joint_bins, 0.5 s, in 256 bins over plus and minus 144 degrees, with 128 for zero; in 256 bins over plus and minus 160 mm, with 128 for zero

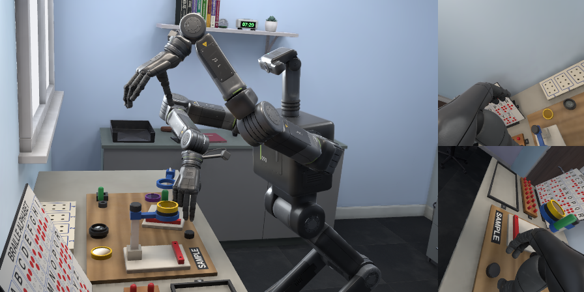R joints 107 12 -101 101 77 -49 38, 436 124 91, 0 -1 -100, 50 86 0, 44, tips 15 17 125, 24 77 126, 6 76 125, -10 40 66, -22 39 59. L joints 118 18 -50 57 57 -109 27, 595 180 443, 0 0 -100, -100 0 0, 96, tips 15 12 123, 21 -106 124, 4 -106 125, -13 -107 122, -28 -104 102. Torso joints 225. Base. Camera 973 1408 669, -42 -87 -25, -91 41 7

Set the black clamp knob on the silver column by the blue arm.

126 126 126 129 119 126 142 118 128 128 128 128 128 128 128 128 128 128 128 128 128 128 128 128 128 128 128 128 128 128 255 128 128 128 128 128 128 128 128 128 128 128 128 128 128 128 128 128 128 128
